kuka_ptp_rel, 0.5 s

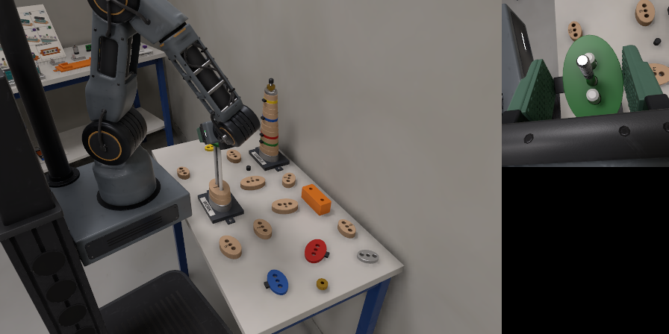R joints 46 7 139 47 81 26, 296 -51 260, 19 84 -50, 98 -21 2, 64. Torso joints 476. Base. Camera -155 -781 723, 51 65 -56, 79 -62 0

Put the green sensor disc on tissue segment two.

PTP_REL {A1 0.90, A2 20.60, A3 -1.67, A4 3.69, A5 -9.75, A6 -14.67}
GRIP(62.8)
